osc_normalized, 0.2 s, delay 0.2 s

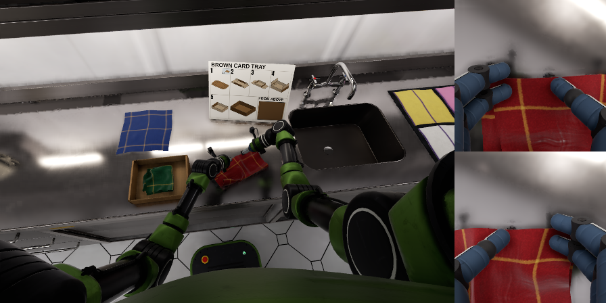R 584 -192 24, 31 24 -92, 40 -91 -11, 39, tips 0 -29 145, 12 28 147, -12 26 146. L 515 -34 23, 32 2 -95, 37 -92 10, 39, tips 0 29 145, 12 -28 146, -12 -25 146. Base. Camera 97 -10 928, 48 -7 -88, -15 -99 0

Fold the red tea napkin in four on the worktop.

[-0.001, -0.002, 0.000, 0.000, 0.000, 0.000, 0.29, 0.000, 0.000, 0.000, 0.000, 0.000, 0.000, 0.000, 0.000, 0.000, 0.000, 0.000, 0.000, 0.000, 0.000, 0.000, 0.30, 0.000, 0.000, 0.000, 0.000, 0.000, 0.000, 0.000, -0.008, 0.001, 0.000, 0.000, 0.000]
